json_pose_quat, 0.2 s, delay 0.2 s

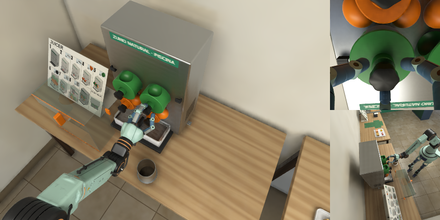R 711 -208 307, 94 -34 2, 29 82 49, 52, tips 0 -34 146, 30 17 147, -30 17 147. Base. Camera 229 -330 1095, 53 5 -84, 12 -99 2
{"arm": {"position": [0.711, -0.208, 0.307], "rotation": [0.713, 0.291, 0.636, 0.056], "gripper": 0.052, "thumb": [0.000, -0.034, 0.146], "index": [0.030, 0.017, 0.147], "middle": [-0.030, 0.017, 0.147]}, "base": [0.000, 0.000, 0.000]}

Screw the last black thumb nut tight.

{"arm": {"position": [0.708, -0.206, 0.309], "rotation": [0.708, 0.311, 0.633, 0.039], "index": [0.029, 0.017, 0.147], "middle": [-0.029, 0.017, 0.147]}}
